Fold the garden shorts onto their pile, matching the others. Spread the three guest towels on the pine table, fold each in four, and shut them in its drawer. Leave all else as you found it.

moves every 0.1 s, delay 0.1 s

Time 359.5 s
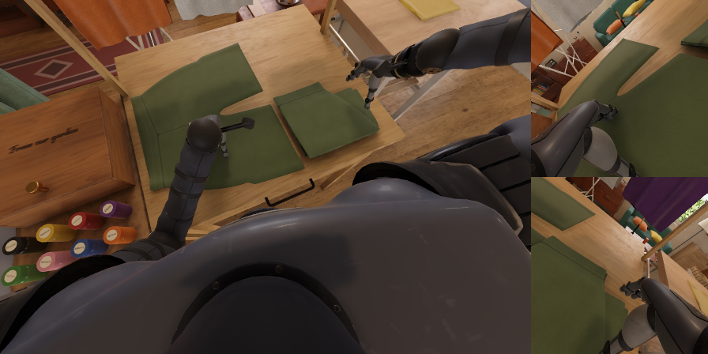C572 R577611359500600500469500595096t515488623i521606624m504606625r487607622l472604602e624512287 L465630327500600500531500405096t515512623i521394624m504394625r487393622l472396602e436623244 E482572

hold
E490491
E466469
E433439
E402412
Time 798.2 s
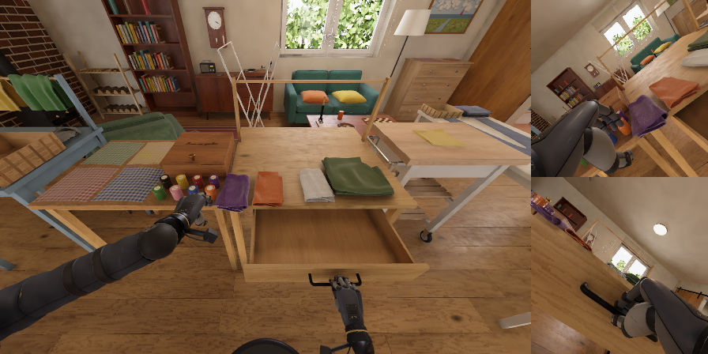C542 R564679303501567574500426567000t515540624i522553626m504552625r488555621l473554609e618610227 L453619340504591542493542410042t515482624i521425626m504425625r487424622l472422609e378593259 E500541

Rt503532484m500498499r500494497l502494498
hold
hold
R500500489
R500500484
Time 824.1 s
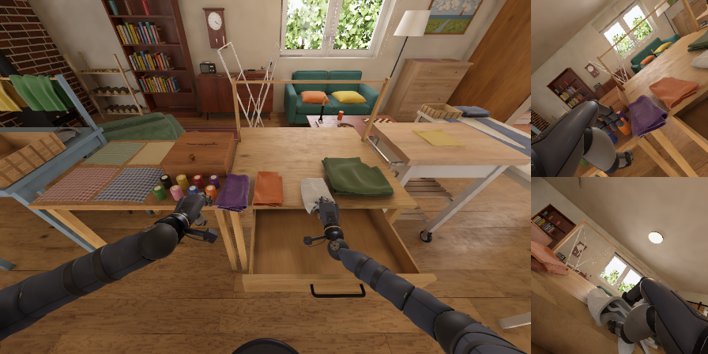C542 R562654377501557582500418557009t515532625i521555626m504556626r487550623l473550609e602618260 L453619341504590542493543410042t515482624i521425626m504424625r487424622l472422609e378594259 E500541

Rt505540481i499478490m501487494
hold
hold
Rl500499500
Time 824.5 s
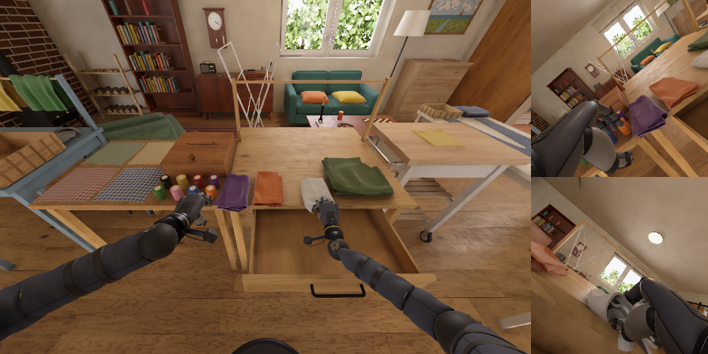C542 R562653377501556583500417556006t514535624i518556626m503556626r487550623l473550609e602618260 L453619341504590542493543410042t515482624i521425626m504425625r487424622l472422609e378594259 E500541

Ri501477489m502486493
R500502499
R500499498
R500495497498500501500
R500491496t505537482
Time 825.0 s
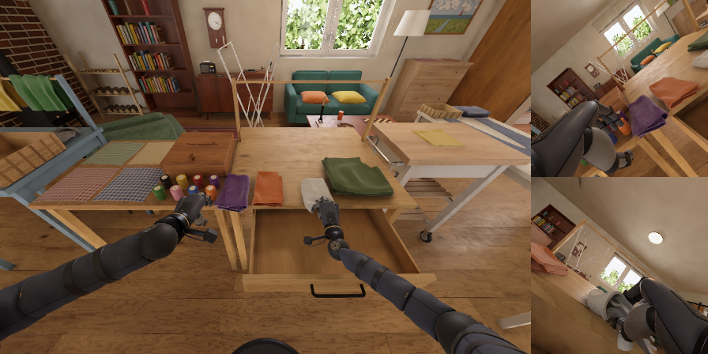C542 R562653376501557582500418557006t515535624i521556626m503556626r487550623l473549609e602618259 L453619341504591542493543410042t515482624i521425626m504425625r487424622l472422609e378593259 E500541

R500487496
R500485495499501500500
R500483494498501500500
R500482493498500500500
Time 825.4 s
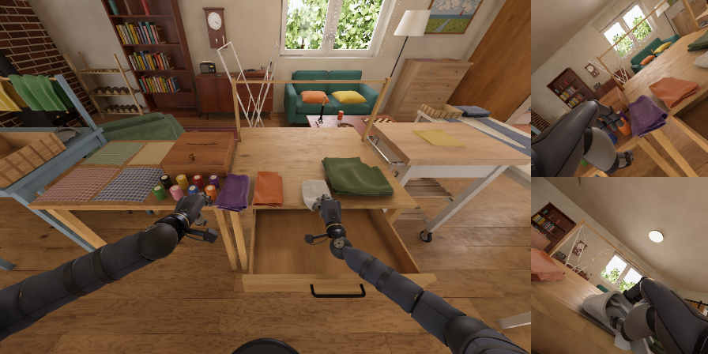C542 R562646373501559581501419559006t515536624i521556626m503556626r487549622l473549609e606616256 L453619341504591542493542410042t515482624i521425626m504425625r487424622l472422609e378593259 E500541

R500481493498500500500
R500481492498500500500e514489498
R500480491498500500500
R500480490498500500500
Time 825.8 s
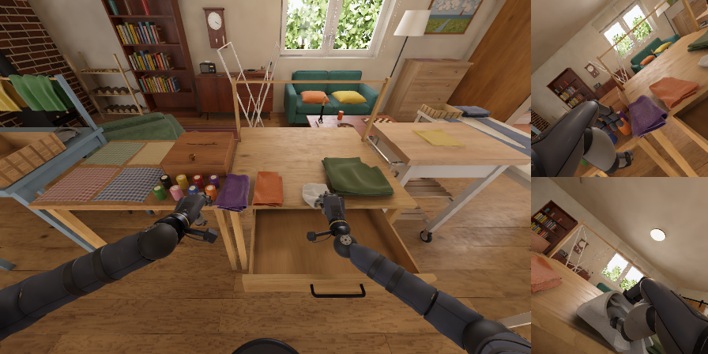C542 R562638370501562579501421562006t515535624i521556626m503556626r487549622l473549609e611612255 L453619341504591542493543410042t515482624i521425626m504425625r487424622l472422609e378593259 E500541

R500480489497500500500
R500481489
R500481490499500500500
R500482490499500500500
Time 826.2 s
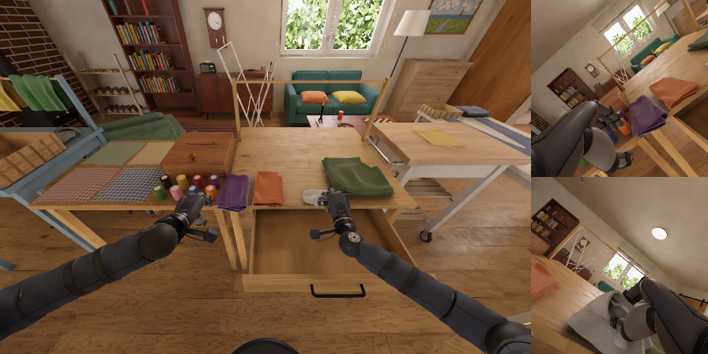C542 R562630365501564577501423564006t515535624i521556626m503556626r487549622l473549609e616608253 L453619341504591542493543410042t515482624i521425626m504425625r487424622l472422609e378593259 E500541

R500482489499500500500
R500482488499500500500
R500482488499500500500e511487499
R500483488499500500500
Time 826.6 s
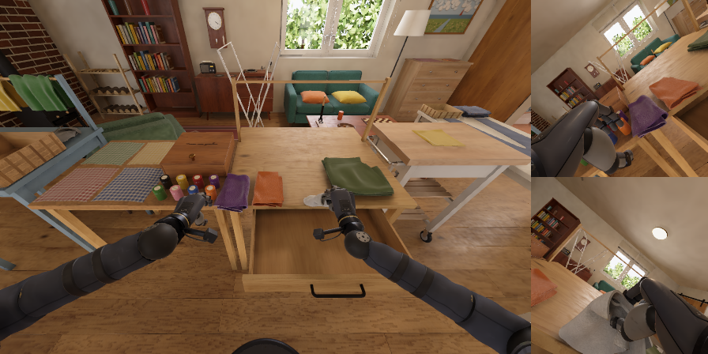C542 R562622360501566575501425566006t515535624i521556626m503555626r487549622l473549609e621603252 L453619341504591542493543410042t515482624i521425626m504425625r487424622l472422609e378594259 E500541

R500485489499500500500
R500489491499500500500
R500493494
hold
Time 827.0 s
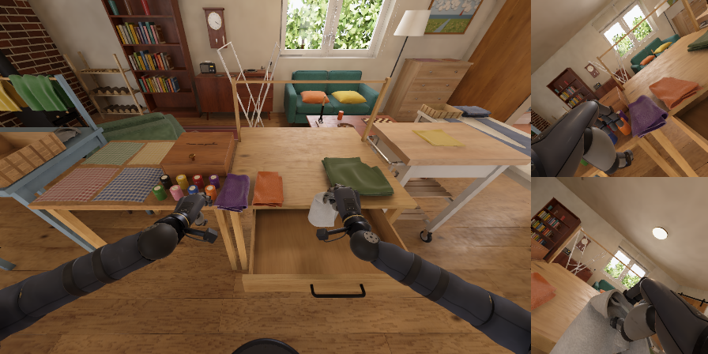C542 R562617356501566575501425566006t515535624i521556626m503555626r487549622l473549609e623600251 L453619341504591542493543410042t515482624i521425626m504425625r487424622l472422609e378593259 E500541

R500499500
hold
hold
hold
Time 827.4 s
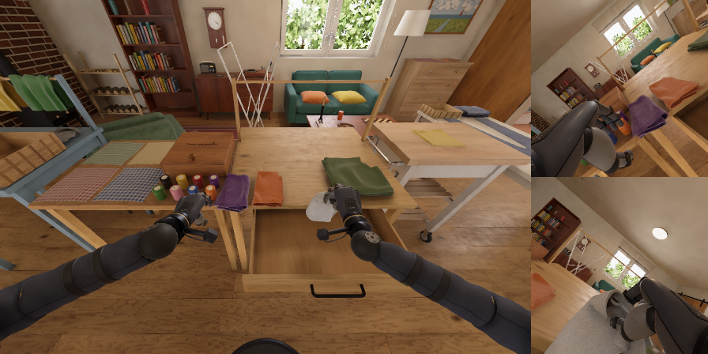C542 R562616356501567575501425567006t515535624i521556626m503555626r487549622l473549609e623600251 L453619341504591542493543410042t515482624i521425626m504425625r487424622l472422609e378593259 E500541

hold
hold
hold
hold
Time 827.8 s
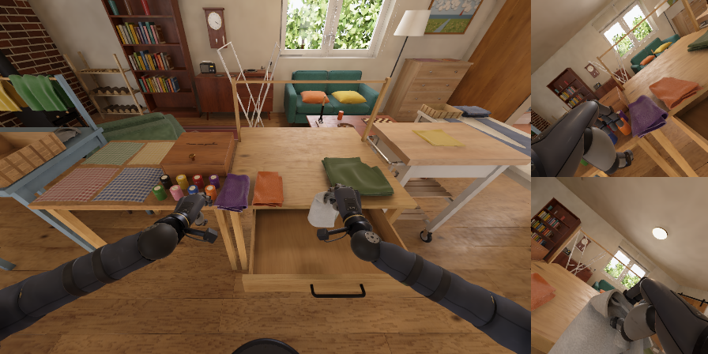C542 R562616356501566575500425566006t515535624i521556626m503555626r487549622l473549609e623600251 L453619341504591542493543410042t515482624i521425626m504425625r487424622l472422609e378593259 E500541

hold
hold
hold
hold
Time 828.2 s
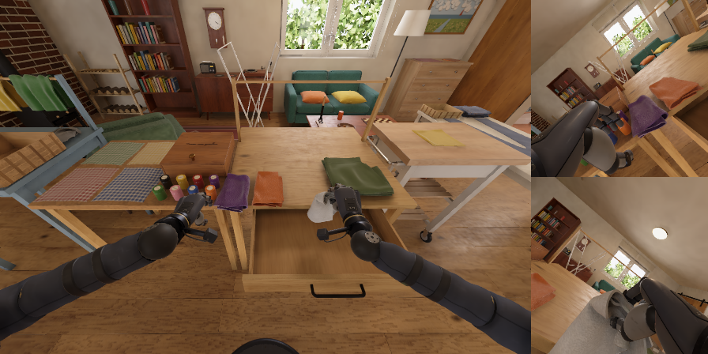C542 R562616356501566575500425566006t515535624i521556626m503555626r487549622l473549609e623600251 L453619341504591542493543410042t515482624i521425626m504425625r487424622l472422609e378593259 E500541

hold
hold
hold
hold
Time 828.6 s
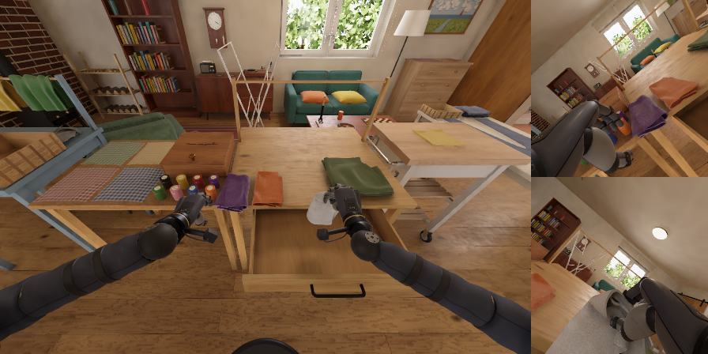C542 R562616356501566575500425566006t515535624i521556626m503555626r487549622l473549609e623600251 L453619341504591542493543410042t515482624i521425626m504425625r487424622l472422609e378593259 E500541

hold
hold
hold
hold
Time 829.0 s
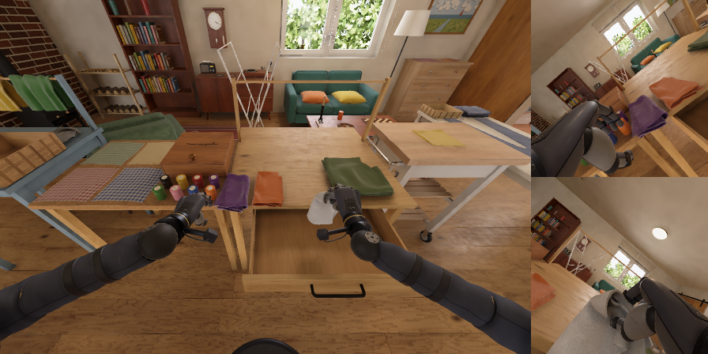C542 R562616356501566575500425566006t515535624i521556626m503555626r487549622l473549609e623600251 L453619341504591542493543410042t515482624i521425626m504425625r487424622l472422609e378593259 E500541

hold
hold
hold
hold
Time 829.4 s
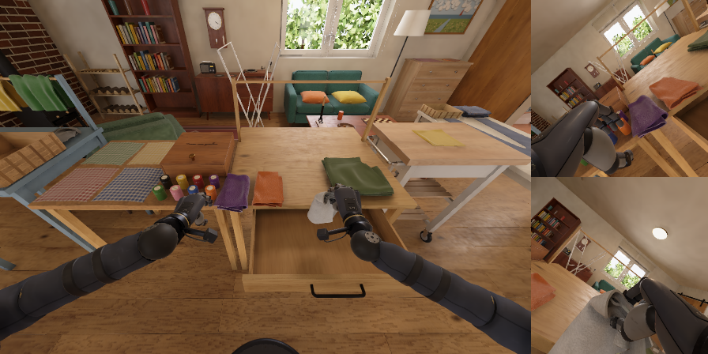C542 R562616356501566575500425566006t515535624i521556626m503555626r487549622l473549609e623600251 L453619341504591542493543410042t515482624i521425626m504425625r487424622l472422609e378593259 E500541

hold
hold
hold
hold
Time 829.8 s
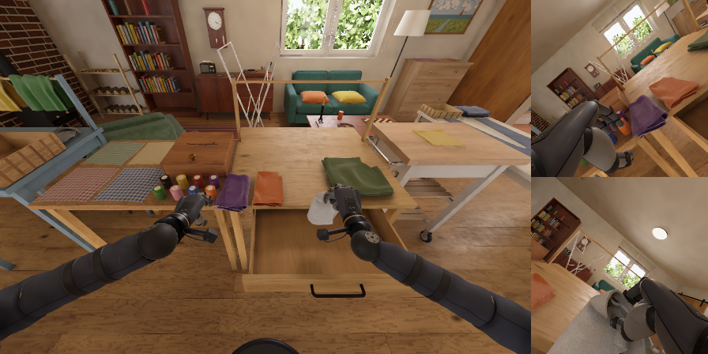C542 R562616356501566575500425566006t515535624i521556626m503555626r487549622l473549609e623600251 L453619341504591542493543410042t515482624i521425626m504425625r487424622l472422609e378593259 E500541

hold
hold
hold
hold
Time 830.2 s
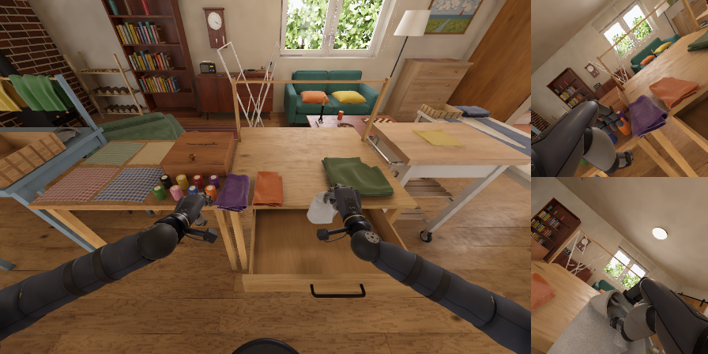C542 R562616356501566575500425566006t515535624i521556626m503555626r487549622l473549609e623600251 L453619341504591542493543410042t515482624i521425626m504425625r487424622l472422609e378593259 E500541

hold
hold
hold
hold
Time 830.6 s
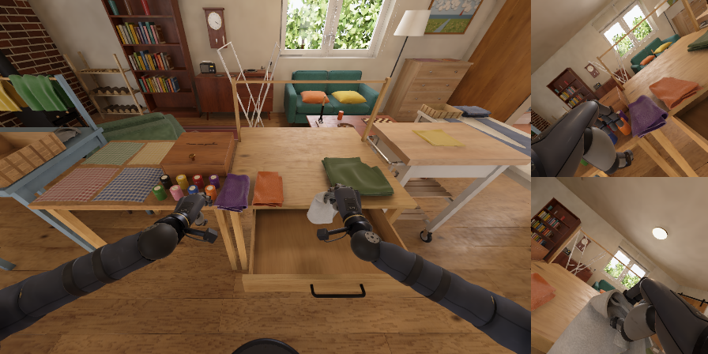C542 R562616356501566575500425566006t515535624i521556626m503555626r487549622l473549609e623600251 L453619341504591542493543410042t515482624i521425626m504425625r487424622l472422609e378593259 E500541

hold
R504501501498500500500
R508501503495500500500
R513502505493500500500
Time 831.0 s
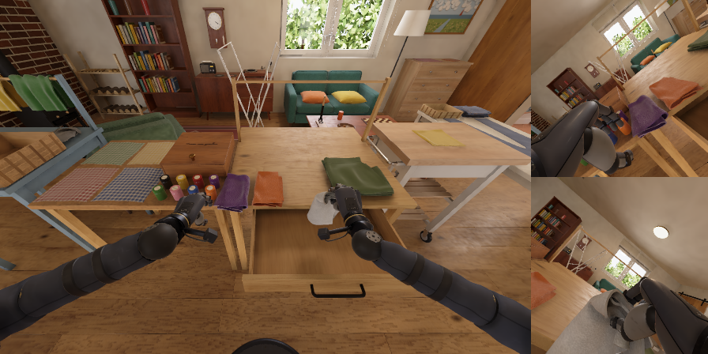C542 R563617356501569572500428569006t515535624i521556626m503555626r488549622l473549609e625598252 L453619341504591542493543410042t515482624i521425626m504425625r487424622l472422609e378593259 E500541

R517503506491500500500
R518504507490500500500
R517504507490500500500
R517505507490500500500
